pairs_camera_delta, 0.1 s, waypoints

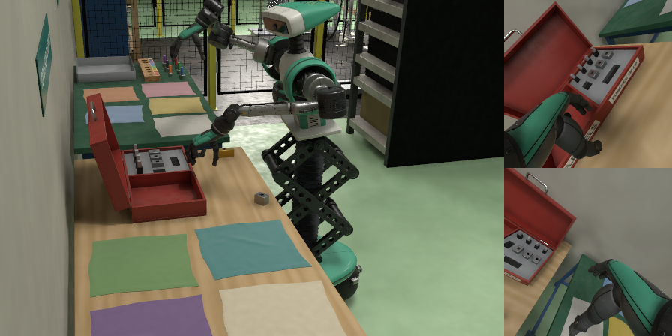R -251 -436 2359, -2 91 41, -98 6 -19, 96, tips 15 -12 123, 21 106 124, 4 106 125, -13 107 122, -28 104 102. L -169 -22 2103, -2 91 41, 99 9 -14, 60, tips 15 -9 124, 24 -84 126, 6 -84 125, -10 -40 66, -22 -39 59. Base. Camera 951, 2 -91 -41

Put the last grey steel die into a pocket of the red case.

R: position x=+0 y=+0 z=+0 | L: position x=+48 y=+13 z=-23 rotation rx=+0.1 ry=+5.6 rz=+2.5 grip=+1 thumb thumb_x=+0 thumb_y=+0 thumb_z=+0 index index_x=+0 index_y=+0 index_z=+0 middle middle_x=+0 middle_y=+0 middle_z=+0 ring ring_x=+0 ring_y=+0 ring_z=+0 little little_x=+0 little_y=+0 little_z=+0 | base forward=+0 left=+0 turn_left=+0.0
